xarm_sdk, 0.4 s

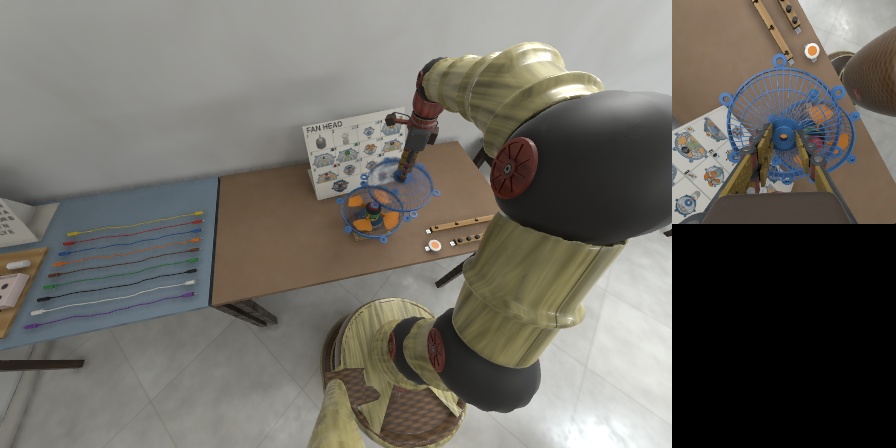R 524 -117 259, 1 -1 -100, -89 45 -2, 35. Base. Camera 43 180 792, 51 -8 -86, -15 -99 0
arm.set_servo_cartesian([523.6, -116.5, 259.3, -179.1, -0.2, -116.8])
arm.set_gripper_position(225)
base.move(0.0, 0.0, 0.0)

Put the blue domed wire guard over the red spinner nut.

arm.set_servo_cartesian([486.0, -29.1, 233.7, -179.7, 0.1, -116.7])
arm.set_gripper_position(3)
